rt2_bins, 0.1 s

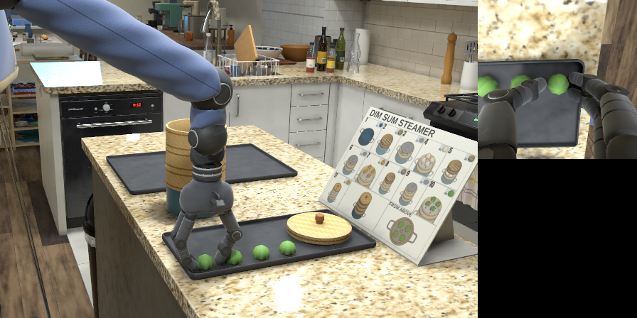R 649 -611 28, 0 -1 -100, -99 -14 0, 37, tips 0 -31 177, 15 29 178, -15 29 178. Base. Camera 501 -1705 583, 18 94 -29, 98 -18 3

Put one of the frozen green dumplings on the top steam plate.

0 128 128 128 128 128 128 206 128 133 128 128 124 128 128 124 128 128 128 128
